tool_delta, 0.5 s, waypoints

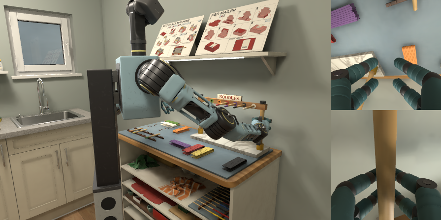R 508 308 1132, 47 0 88, -88 0 47, 5, tips 19 -11 131, 19 11 131, -19 10 131, -19 -10 131. L 19 296 1429, 42 91 -1, -37 19 91, 23, tips 19 19 131, 19 -20 131, -19 -20 131, -19 19 131. Base. Camera 1368, 0 20 98, 100 2 0

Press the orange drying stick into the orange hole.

R500500500500500500499t500500500i500500500m500500500r500500500 L645656502477524482501i500500500m500500500r500500500 B500500500
